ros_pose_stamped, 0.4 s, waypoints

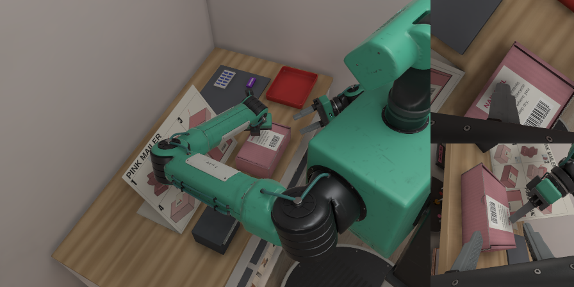R 454 -203 118, 47 84 -29, 35 12 93, 60. L 564 -94 92, 25 -25 -94, -72 -70 -1, 0. Base. Camera -123 524 1232, 52 -33 -79, -67 -73 -14
right_pose: {position: {x: 0.4543, y: -0.2033, z: 0.1180}, orientation: {x: 0.298, y: 0.744, z: 0.592, w: 0.076}}
right_gripper: {position: 0.0605}
left_pose: {position: {x: 0.5642, y: -0.0940, z: 0.0917}, orientation: {x: 0.906, y: -0.384, z: 0.165, w: 0.066}}
left_gripper: {position: 0.0000}
base: {forward: 0.0000, left: 0.0000, turn_left: 0.000}

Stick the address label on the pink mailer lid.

right_pose: {position: {x: 0.4259, y: -0.2514, z: 0.1453}, orientation: {x: 0.293, y: 0.742, z: 0.598, w: 0.079}}
right_gripper: {position: 0.1100}
left_pose: {position: {x: 0.5292, y: -0.1063, z: 0.0906}, orientation: {x: 0.906, y: -0.384, z: 0.165, w: 0.066}}
